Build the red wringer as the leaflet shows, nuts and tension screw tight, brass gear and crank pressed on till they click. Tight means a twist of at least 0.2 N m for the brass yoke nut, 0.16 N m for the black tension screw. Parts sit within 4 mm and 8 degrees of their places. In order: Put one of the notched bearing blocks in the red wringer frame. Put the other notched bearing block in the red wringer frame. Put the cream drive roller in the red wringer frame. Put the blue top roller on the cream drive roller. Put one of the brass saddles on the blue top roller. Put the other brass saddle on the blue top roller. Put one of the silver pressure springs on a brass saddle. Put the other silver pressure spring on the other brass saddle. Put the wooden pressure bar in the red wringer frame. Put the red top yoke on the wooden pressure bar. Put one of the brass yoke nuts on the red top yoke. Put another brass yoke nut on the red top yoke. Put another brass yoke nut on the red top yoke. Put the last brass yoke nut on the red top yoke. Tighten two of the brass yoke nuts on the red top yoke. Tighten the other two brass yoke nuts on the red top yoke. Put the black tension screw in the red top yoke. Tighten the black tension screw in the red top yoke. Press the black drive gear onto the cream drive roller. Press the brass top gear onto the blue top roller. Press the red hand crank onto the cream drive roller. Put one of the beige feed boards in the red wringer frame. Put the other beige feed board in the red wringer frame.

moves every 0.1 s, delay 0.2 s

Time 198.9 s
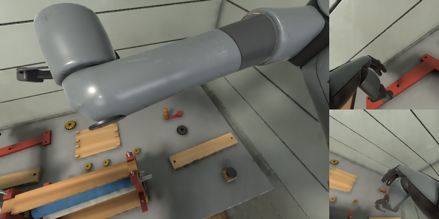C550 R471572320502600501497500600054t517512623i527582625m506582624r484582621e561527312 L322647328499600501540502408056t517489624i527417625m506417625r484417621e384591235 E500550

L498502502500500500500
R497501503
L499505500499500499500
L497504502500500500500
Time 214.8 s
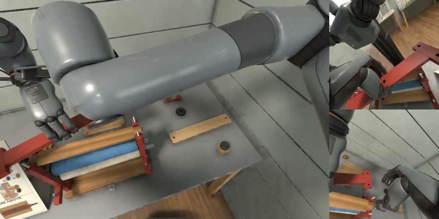C551 R471572319502600500497500600054t517512623i527582625m506582624r484582621e561526311 L430592308500600500441500581034t517479624i526429625m506429624r485429621e376535253 E500550

L521498495500514500500
L518498495500512499500
L513498497500509499500
L509498498500506500500
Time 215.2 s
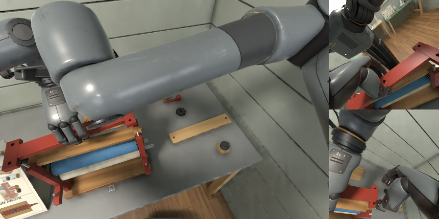C551 R471572319502600500497500600054t517512623i527582625m506582624r484582621e561526311 L440592306500600500464500593034t517479624i526429625m506429624r485429621e378543264 E500550

hold
L501499499
hold
hold
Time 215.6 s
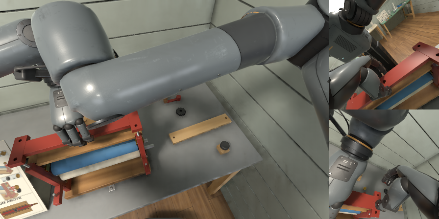C551 R471572319502600500497500600054t517512623i527582625m506582624r484582621e561526311 L442592305500600500469500595034t517479624i526429625m506429624r485429621e379545267 E500550

hold
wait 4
L501501499500501500500
L501503498500502501500
hold
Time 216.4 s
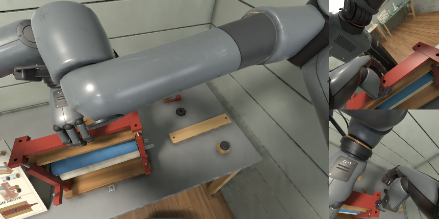C551 R471572319502600500497500600054t517512623i527582625m506582624r484582621e562526311 L442593305500600500469500595034t517479624i526429625m506429624r485429621e379545267 E500550

hold
hold
L501500499500499500500
L501501499
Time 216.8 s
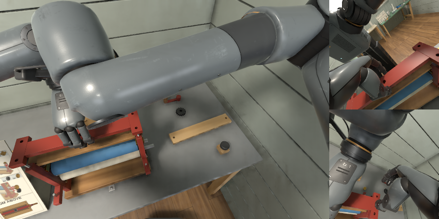C551 R471572319502600500497500600054t517512623i527582625m506582624r484582621e561526311 L442594305499600500470500595034t517479624i526429625m506429624r485429621e379546267 E500550

L501502500
L501502500
L500501499
L500501499
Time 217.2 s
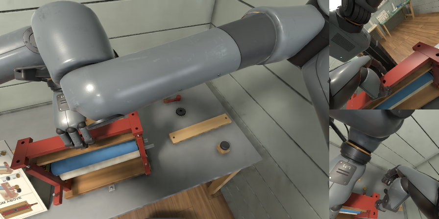C551 R471572319502600500497500600054t517512623i527582625m506582624r484582621e562526311 L442595305499600499469500595034t517479624i526429625m506429624r485429621e379546267 E500550

L500501500
L500501500
hold
L501499499
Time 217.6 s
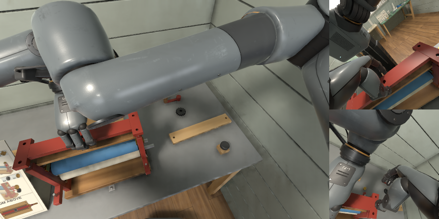C551 R471572319502600500497500600054t517512623i527582625m506582624r484582621e562526311 L442596305499600500469500595034t517479624i526429625m506429624r485429621e379547267 E500550

hold
hold
L500501499
L500504500
L500506500
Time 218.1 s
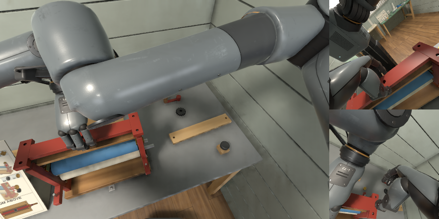C551 R471572319502600500497500600054t517512623i527582625m506582624r484582621e561526311 L442597305499600500469500595034t517479624i526429625m506429624r485429621e379547267 E500550

L500506500
L501505499
L501505499t504469490i499518495m500509498r500505499
L501503499t501489498i500506499m500503499r500502500
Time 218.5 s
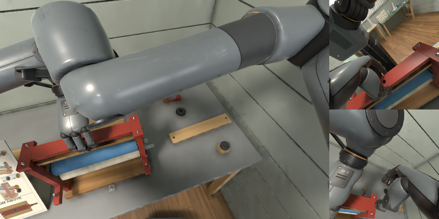C551 R471572319502600500497500600054t517512623i527582625m506582624r484582621e562526311 L442600305499600499469500595034t517479624i526429625m506429624r485429621e379548267 E500550

Lt500501500i500499500m500499500r500499500
Lt500501500r500498500
Lt500501500i500498500m500498500r500498500
Lt500501500i500498500m500497500r500497500
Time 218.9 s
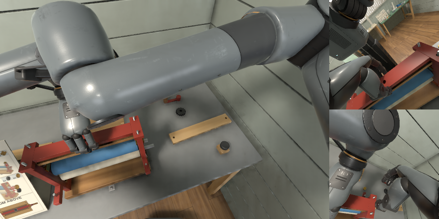C551 R471572320502600500497500600054t517512623i527582625m506582624r484582621e561526311 L442602305500600500470500595036t517481624i526429625m506428624r485429621e379549267 E500550

L500500500t500505499i501494500m500494500r500495500
Lt500509499i501490500m500491500r499491500
Lt500507500i501493500m500494500r499494500
Lt500503500i500497500
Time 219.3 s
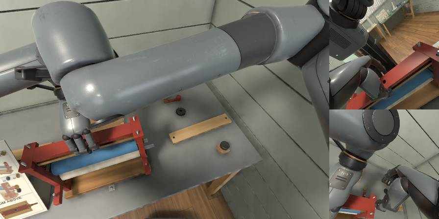C551 R471572319502600500497500600054t517512623i527582625m506582624r484582621e561526311 L442602305500600500469500595048t517486623i526422625m506422625r485423621e378549267 E500550

Lt500499500
Lt500498500
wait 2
L500494500
L500487500
L500481500
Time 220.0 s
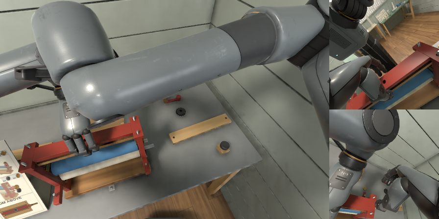C551 R471572319502600500497500600054t517512623i527582625m506582624r484582621e561526311 L442601305500600500470500595053t517488623i527419625m506419625r484419621e379549267 E500550

L500478499
L500481499499500500500
L501486500
L501492500
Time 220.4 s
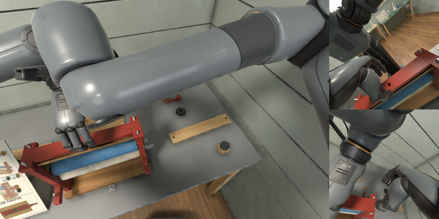C551 R471572319502600500497500600054t517512623i527582625m506582624r484582621e561526311 L442593305499600500470500595053t517488623i527419625m506419625r484419621e378546267 E500550

L500498500
hold
hold
hold
Lt500502500i500496500m500499500r500501500
